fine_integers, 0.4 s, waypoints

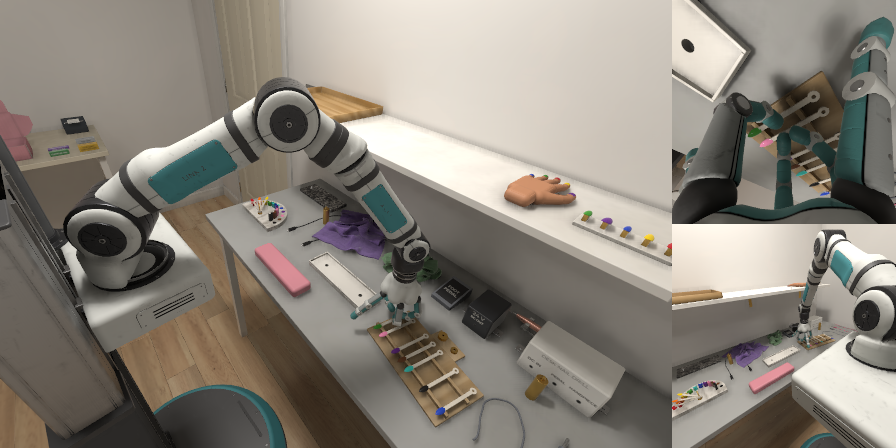R 558 -304 43, 0 0 -100, -27 -96 0, 13, tips 0 -15 133, 107 -34 135, 9 12 133, -9 12 133, -113 -36 129. Base. Camera 17 -599 745, 58 59 -57, 73 -68 4
55841,-30415,4348,-31109,4271,-6,1340,0,-1499,13292,10681,-3430,13467,853,1167,13258,-867,1183,13269,-11266,-3632,12889,0,0,0

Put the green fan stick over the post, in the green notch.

55923,-30385,1949,-31111,4269,-11,1361,0,-1557,13285,11105,-3564,13053,920,1248,13260,-869,1198,13271,-11201,-3649,12969,-10,-19,0
